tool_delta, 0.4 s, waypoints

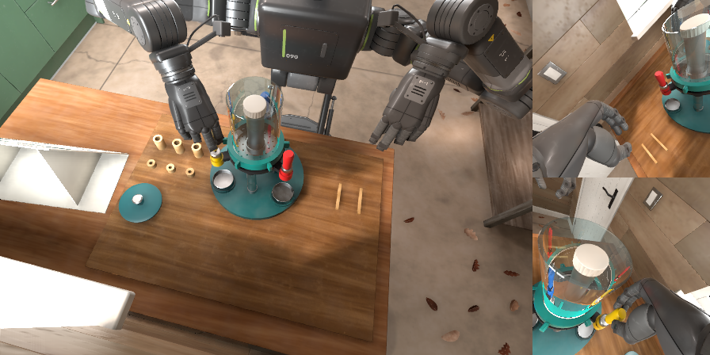R -111 503 350, 1 100 3, 44 2 -90, 15, tips 14 30 124, 24 60 126, 6 61 125, -10 43 56, -22 42 51. L 241 474 338, 0 100 0, 49 0 87, 20, tips 15 -29 124, 24 -64 125, 6 -64 126, -10 -41 66, -21 -39 60. Base. Camera 755, 1 89 45, 100 -1 0

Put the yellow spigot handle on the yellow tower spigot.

R500500511500500500485t501514496i499493498m500495498r500500500l500500500 L500500500500500500501t500500501i500499500m500499500r500500499l500500500 B500500500
